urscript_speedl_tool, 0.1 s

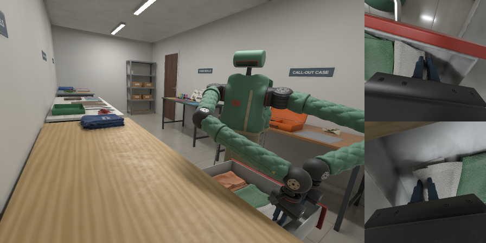R 413 531 569, -8 99 12, -54 -15 83, 12. L 552 532 660, -8 99 12, 54 15 -83, 11. Base. Camera 1264, 1 24 97, 100 -6 0

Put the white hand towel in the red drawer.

speedl(in_tool([0.000, -0.058, 0.057, 0.00, 0.00, 0.00]), a=5) # right
rq_move(240) # right
speedl(in_tool([0.009, 0.056, 0.068, 0.00, 0.00, 0.00]), a=5) # left
rq_move(242) # left
set_base([0.000, 0.000, 0.00])
